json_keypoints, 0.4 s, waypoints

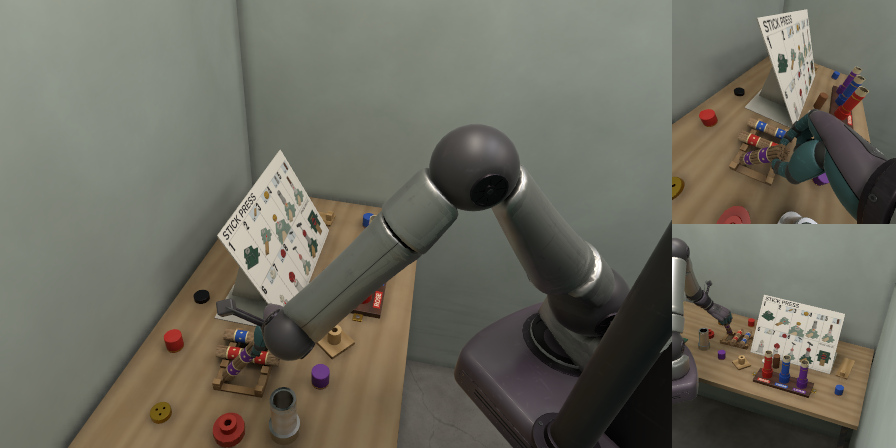R 380 443 138, 25 31 -92, 79 -61 1, 12, tips 15 27 124, 15 65 125, 6 43 67, -10 41 60, -21 40 54. Base. Camera -173 602 834, 70 -41 -58, -48 -88 4
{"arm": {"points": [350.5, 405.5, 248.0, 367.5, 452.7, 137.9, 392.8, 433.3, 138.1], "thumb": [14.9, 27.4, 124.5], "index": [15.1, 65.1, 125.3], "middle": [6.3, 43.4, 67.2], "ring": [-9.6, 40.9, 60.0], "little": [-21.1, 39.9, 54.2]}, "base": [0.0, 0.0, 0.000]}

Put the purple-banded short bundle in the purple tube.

{"arm": {"points": [376.2, 409.7, 335.5, 406.0, 464.0, 232.2, 421.8, 451.7, 232.2], "thumb": [15.2, 33.6, 123.3], "index": [15.8, 60.3, 124.2], "middle": [6.3, 44.5, 66.3], "ring": [-10.5, 41.8, 59.1], "little": [-20.7, 40.0, 54.1]}}
